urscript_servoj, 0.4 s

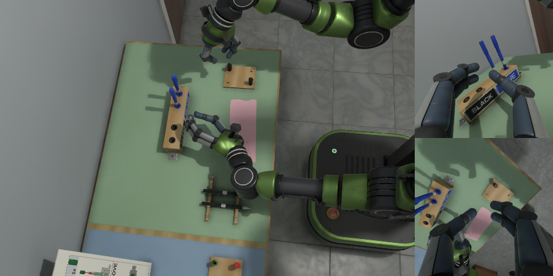R joints -4 18 102 22 -85 149, 604 -144 161, 0 0 -100, -77 -64 0, 24, tips 0 -21 146, 12 19 146, -12 19 146. L joints -3 9 68 80 -61 -37, 660 28 100, 84 -53 11, -40 -75 -53, 17, tips 0 18 146, 12 -17 147, -12 -16 146. Torso joints 655. Base. Camera 481 443 1145, 12 -32 -94, -99 -12 -9
servoj([-0.0677, 0.3090, 1.7781, 0.3872, -1.4912, 2.5990]) # right
rq_move(207) # right
set_thumb([0.000, -0.021, 0.146]) # right
set_index([0.012, 0.019, 0.146]) # right
set_middle([-0.012, 0.019, 0.146]) # right
servoj([-0.0533, 0.1500, 1.1859, 1.4042, -1.0647, -0.6504]) # left
rq_move(221) # left
set_thumb([0.000, 0.018, 0.146]) # left
set_index([0.012, -0.017, 0.147]) # left
set_middle([-0.012, -0.016, 0.146]) # left
set_torso([0.655])
set_base([0.000, 0.000, 0.0000])

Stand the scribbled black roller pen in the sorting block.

servoj([-0.0989, 0.0571, 1.8692, 0.3774, -1.3364, 2.5662]) # right
rq_move(208) # right
set_index([0.012, 0.020, 0.146]) # right
servoj([0.0877, 0.0927, 1.4523, 0.8764, -1.2617, -0.8871]) # left
rq_move(219) # left
set_thumb([0.000, 0.017, 0.146]) # left
set_middle([-0.012, -0.017, 0.146]) # left
set_base([0.000, 0.000, -0.0002])
